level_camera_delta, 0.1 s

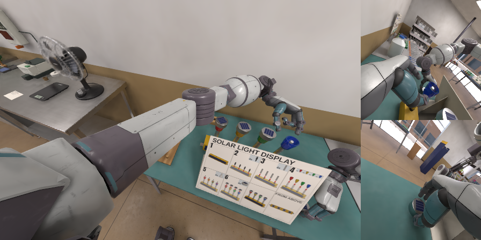R 556 661 75, -21 98 -6, -61 -17 -77, 61, tips 22 19 153, 34 100 154, 9 101 154. L 494 442 332, -21 44 -87, -97 0 24, 36, tips 21 -19 153, 21 -97 155, 9 -54 93. Base. Camera 692, 0 75 66, 100 0 0

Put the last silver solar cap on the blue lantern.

R499507499500500500504t500496500i500502500m500501500 L500500500500500500499t500500500i500500500 B500500500
